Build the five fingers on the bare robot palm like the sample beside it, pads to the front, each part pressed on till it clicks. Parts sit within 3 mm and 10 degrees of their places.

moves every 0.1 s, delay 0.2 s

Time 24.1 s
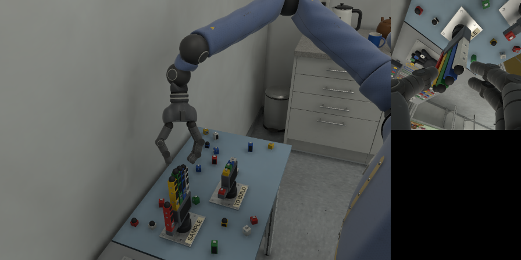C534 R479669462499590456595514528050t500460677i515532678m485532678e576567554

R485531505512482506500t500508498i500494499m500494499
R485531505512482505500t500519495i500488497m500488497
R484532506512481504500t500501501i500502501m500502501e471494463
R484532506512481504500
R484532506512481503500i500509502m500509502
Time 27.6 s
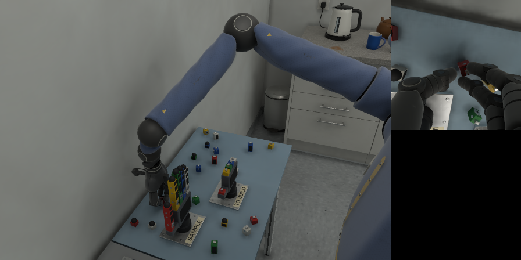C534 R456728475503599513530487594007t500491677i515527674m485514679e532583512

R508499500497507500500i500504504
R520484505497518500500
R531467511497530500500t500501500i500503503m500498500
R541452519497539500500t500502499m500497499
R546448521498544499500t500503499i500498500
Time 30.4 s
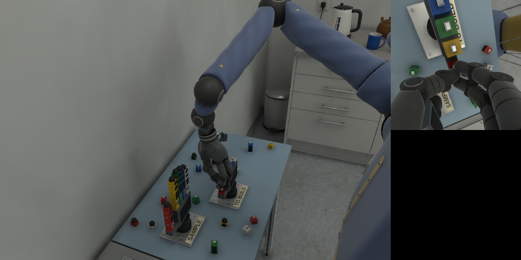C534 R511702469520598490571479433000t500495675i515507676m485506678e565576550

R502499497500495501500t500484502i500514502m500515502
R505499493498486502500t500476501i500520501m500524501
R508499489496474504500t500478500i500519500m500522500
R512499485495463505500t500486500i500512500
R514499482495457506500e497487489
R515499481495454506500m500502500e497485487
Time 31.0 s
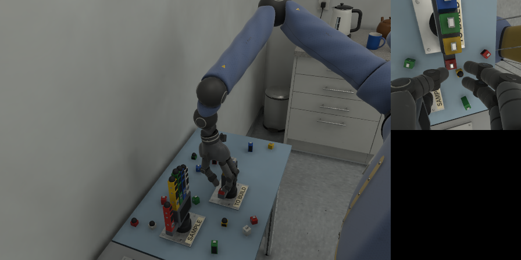C534 R513702468519598491581479445023t500477677i515522678m485522679e565575550

R514499481495453505500e497487489
R514499482495452505500t500501500m500499500e497489489
R515499482496452504500
R515498482497453504500
R514499481497453504500e495489487
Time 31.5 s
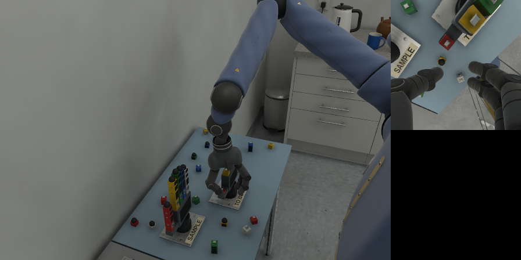C534 R520702458513599495594489533042t500467677i515531678m485532678e563567543

R515500481497452503500e495489486
R515501482498452503500e494491485
R514510481498453503500e488498484
R514521482499453503500e482505483
R514531483499456502500e476516482
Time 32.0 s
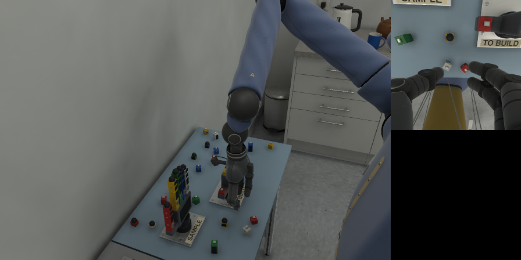C534 R527702450508600499542497590040t500468677i515531678m485531678e559560534

R512537485500461501500e473523483
R509530490500473501500e480519488
R505518494500485501500e489514495
R503506497500493501500e496507500
R502501498
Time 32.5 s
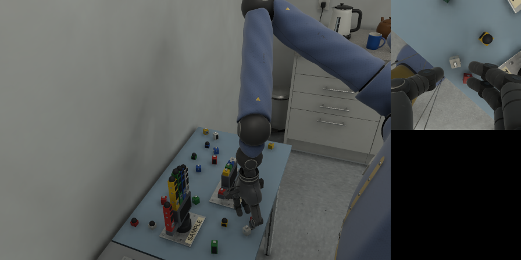C534 R533717441504600503466499594040t500468677i515531678m485531678e547567524

hold
hold
hold
hold
R500498503
R499495509
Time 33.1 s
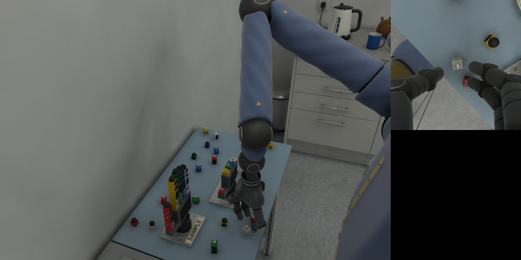C534 R534720441502600503457499590040t500468677i515531678m485531678e546568523

R499491519
R499488526
R499490523
R499493514
R499497505
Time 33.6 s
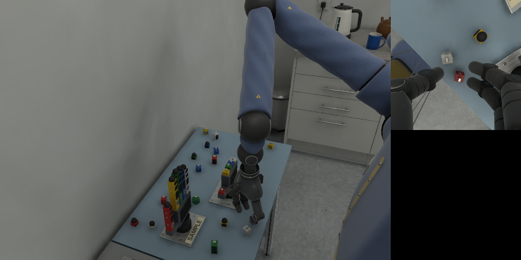C534 R534718447502600503457499590040t500468677i515531678m485531678e552566531

hold
hold
hold
hold
hold
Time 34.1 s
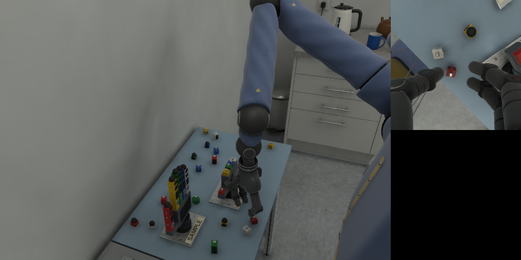C534 R533716452502600503457499590040t500468677i515531678m485531678e556565534

hold
R500499500
hold
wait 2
R501499494
R501500487e493500492
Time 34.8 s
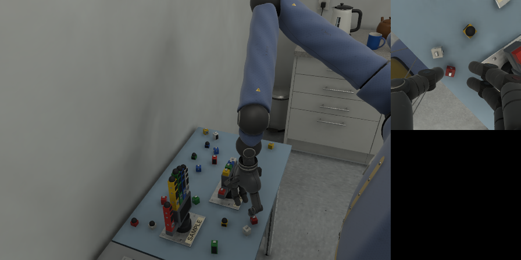C534 R533716453502600503457499590040t500468677i515531678m485531678e556565534

R502504477e485503483
R502508470500500499500e479508478
R502509474e481510483
R501507483e488508491
R502503492
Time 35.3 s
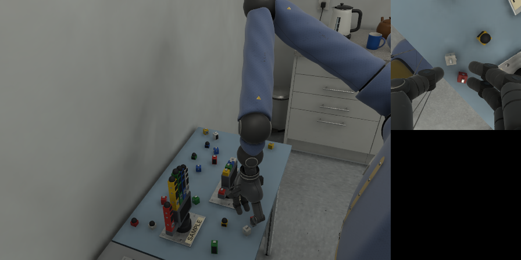C534 R534718443503600503457499590040t500468677i515531678m485531678e549566527

hold
hold
hold
hold
hold
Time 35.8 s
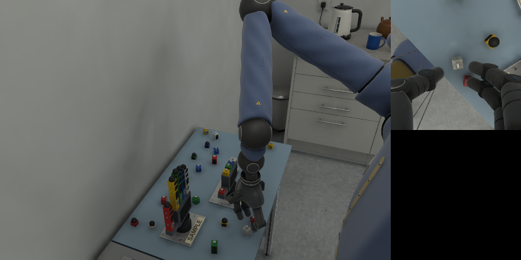C534 R534720440503600502457499590040t500468677i515531678m485531678e546568523

R500507499t500505500i500495500m500494500
R499515499500500501500
R499519499t500505500i500495500m500494500
R500519499t500505500i500495500m500494500
R501515498t500505500i500495500m500494500
R500509498t500505500i500495500m500494500
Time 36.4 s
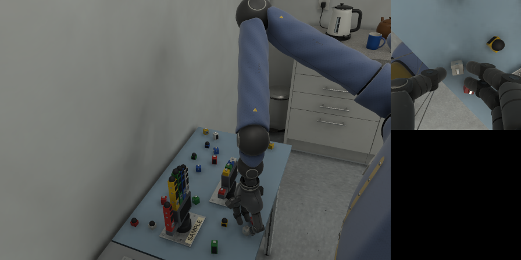C534 R534725440503600502457499590031t500473676i515526678m485526678e543573523

Rt500505500i500495500m500494500
Rt500505500i500495500m500494500
R501499499t500505500i500495500m500494500
Rt500499500i500499500m500494500
R500500499500501500500m500493499
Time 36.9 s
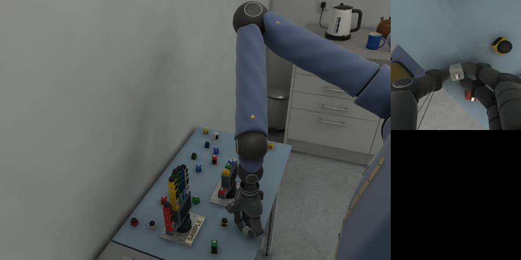C534 R534730440503600502457499590017t500479677i515520678m485518679e541577523

Ri500500499m500493499
Rt500501499i500498499m500496499
Rt500516494i500488496m500490495
Rt500529487i500477491m500480490
Rt500532483i500473488m500477487
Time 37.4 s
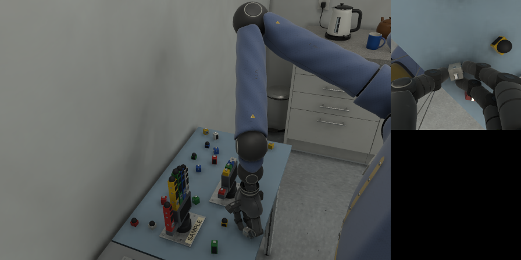C534 R534730440503600502458499591014t500478677i515519678m485510678e541577523

Rt500525488i500475490m500485493
R500498499i500475489m500488494
R500495501500502500500t500523489
R499489504500507500500i500474489e509492509
R498476512500518500500e520483518
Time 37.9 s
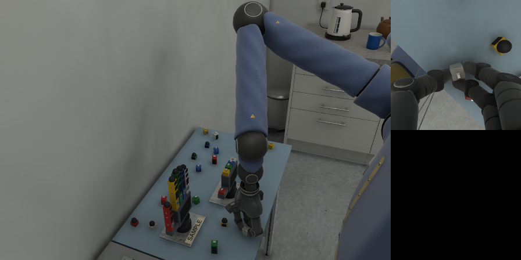C534 R534730440503600502458499591006t500483675i515519678m485505675e541577523

R496463520500530499500e532475529
R495453528500539499500t500525488i500472488m500487494e543472536
R494450532500544498500t500528485i500470486m500484492e548472537
R493448533501546498500t500531483i500467484m500482491e549474534
R493448533502547497500t500533482i500466483m500481490e548476530
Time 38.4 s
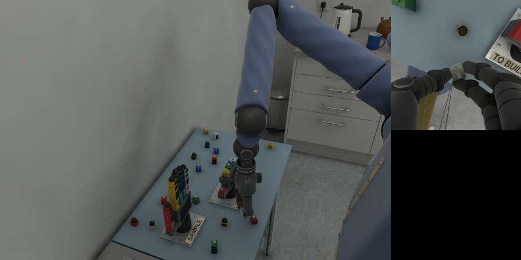C534 R532713451504600500506500600006t500483675i515519678m485505675e554567534

R493453532502547497500e545481526
R492459532502547497500i500465482e540487523
R492473533503547496500e531497522
R493486533503547496500e522505519
R493495533504546496500e517510519
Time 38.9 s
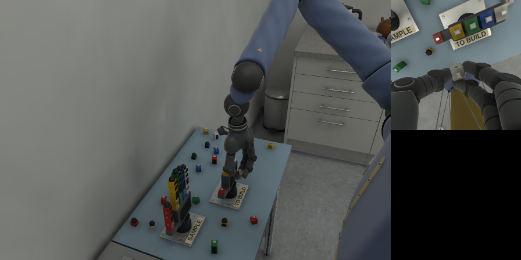C534 R529690467507600497575496566006t500484675i515519678m485504675e580555549

R493498533504546496500e515512518
R493499533504546495500e514513517
R493499531505545496500e512513516
R494502528505541496500m500482491e509513514
R495504524504535496500e507512511
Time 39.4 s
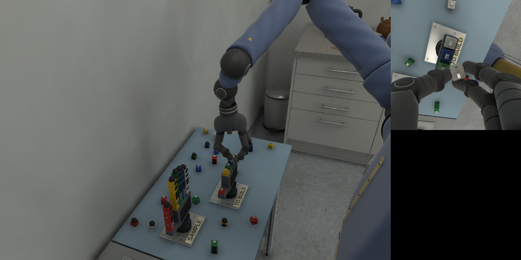C534 R525687488513599493596486478006t500484675i515519678m485504675e591559559

R497504516503523497500
R498502507502512499500
Rt500530483i500466482m500484492
R501499499501501500500t500525487i500469485m500489495
Rt500522490i500472487m500491497
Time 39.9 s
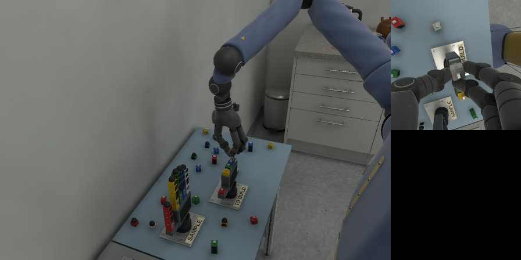C534 R523689497515599492576483437006t500484675i515519678m485504676e594564563

hold
R500499498501500501500m500491496
R502502499501501503500
R503504499501503505500
R503505500500502505500
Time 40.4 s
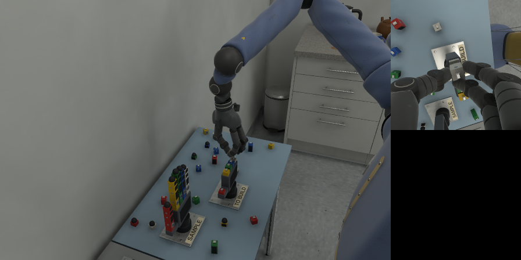C534 R523689497514599493575485436006t500483675i515519678m485504676e594564563

R502506499
R500507498
R500507498t500525488i500470486m500491496
R500504499
Rt500527486i500469484m500490495
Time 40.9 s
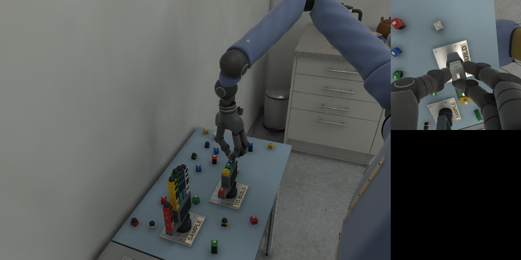C534 R524693497509599493575489434006t500483675i515519678m485504676e597567566

Rt500530484i500466482m500487494
Rt500533481i500464480m500485492
R501503499m500485493
R501507499
R501510499t500532482i500463480
R501512499t500533481i500468486m500480488
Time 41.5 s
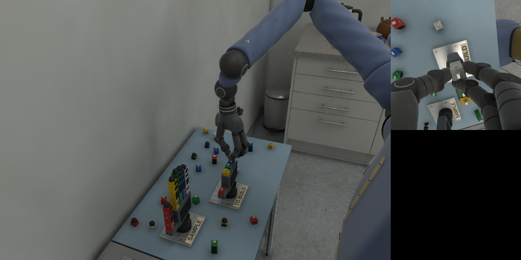C534 R524693498509599493575489434005t500484675i515519678m485504675e597568567

R501513499
hold
R501512499
hold
hold
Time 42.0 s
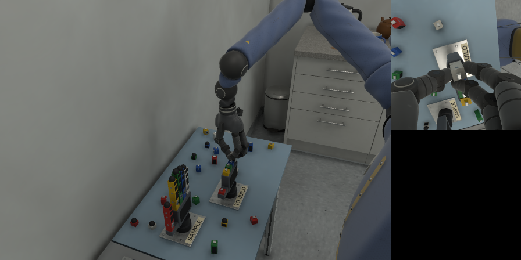C534 R524693498508599493575489434004t500485674i515520678m485503674e596569567

R502506499
R502500499e501499500
R502497499e503497500
R502496499
hold
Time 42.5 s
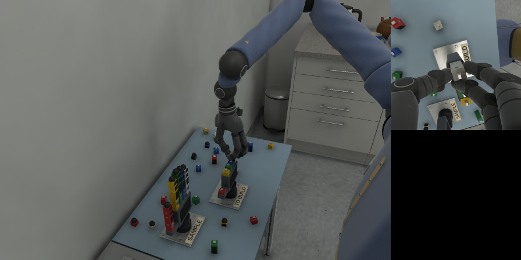C534 R524693498509599493575488434004t500485674i515521678m485503674e596568566

R501496499
hold
R501496499500501500500
hold
hold
R501498498t500525487i500475490m500484492
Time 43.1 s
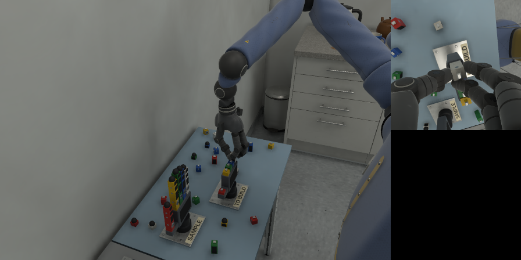C534 R524693498509599493574488434005t500485674i515520678m485503674e596567566

R500498497t500509497i500491498m500495498
R500495497t500499500i500501500m500501500
R500490498500501500500t500498500i500502500m500502500
R499479503501507500500t500498499i500503499m500504499
R498471511502515500500t500497499i500504499m500504499
R496476522503527500500t500487501i500511500m500522502e518494505
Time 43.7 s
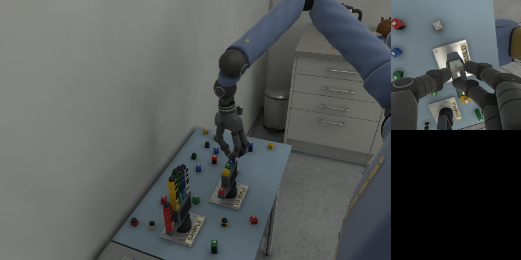C534 R524691497509599493573488433009t500482675i515522678m485505675e596567566

R495485530505537499500t500488502i500507500m500522503e516499507
R493493535505543499500m500519503e513506509
R491498537505546500500t500496501m500510502e512510510
R492500537506547500500e511504507
R493501536505546500500t500498500e510496501
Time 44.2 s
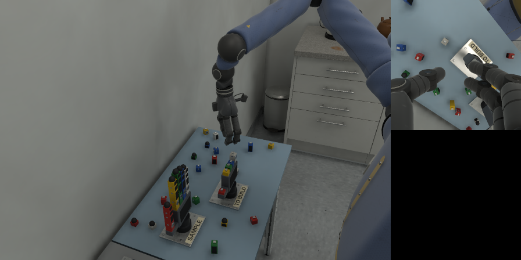C534 R521682512507600495521494402036t500470676i515530678m485527677e605564569

R493508536505546501500e508502504
R492518537505547502500e505516510
R492533538505547502500e501529515
R492544538504546502500e498536516
R492549537503546502500e498539516
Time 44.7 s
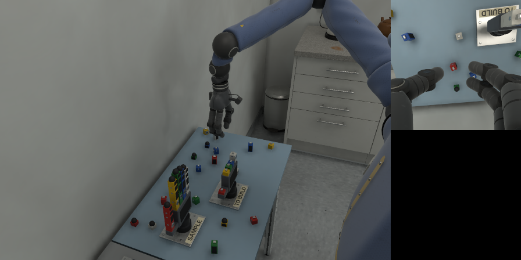C534 R517688533504600499439501421040t500468676i515530678m485530678e610567572

R492549536503546503500e499538515
R494546532503541503500
R495541527503535503500
R497528517503523503500
R499514508502512502500e502521507
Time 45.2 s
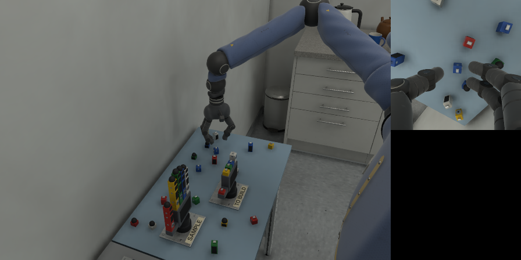C534 R513714553502600501401502490040t500468676i515530678m485530678e609585579

R500504501
R500500499500501501500
hold
hold
R500499499
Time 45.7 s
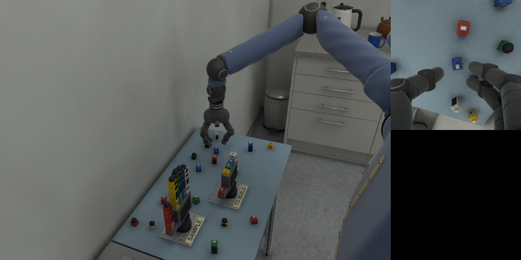C534 R513720557500600503400500507040t500468676i515530678m485530678e609593582

hold
R500503498t500504500i500495500m500495500
R501509498501500500500
R501516499t500504500m500495500
R501519499t500504500i500495500m500494500
R501517499t500504500i500495500m500495500
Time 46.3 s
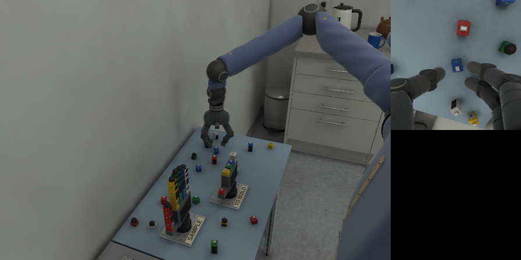C534 R512723557500600503400500507033t500471676i515527678m485526678e609595582

R500511499t500504500m500495500
R500505499t500504500i500495500m500494500
Rt500504500i500495500m500495500
Rt500504500i500495500m500494500
Rt500504501i500495500m500494500
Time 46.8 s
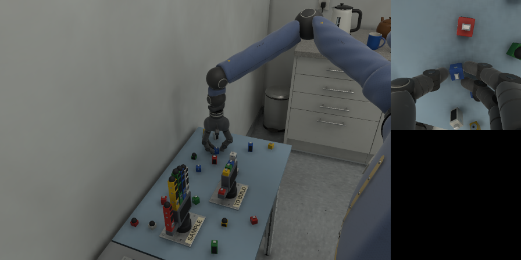C534 R513730557500600503400500507021t500477676i515521678m485519678e607599583

Rt500499500i500501500m500494500
Ri500501500m500494500
Rm500494499
Rt500506498i500495498m500495498
Rt500516495i500487496m500490495
